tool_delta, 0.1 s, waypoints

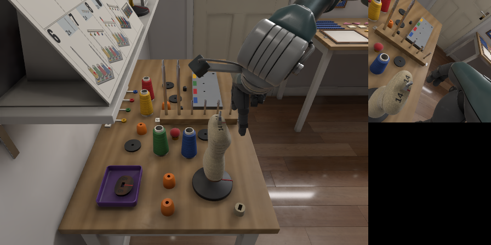R 125 328 420, 6 100 1, 8 -1 100, 74, tips 15 2 124, 24 90 126, 6 92 126, -10 40 66, -21 39 60. Base. Camera 591, 0 63 77, 100 1 0

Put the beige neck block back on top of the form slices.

R470472542501500519480t500512500i500489500m500488500r500501499l501500499 B500500500
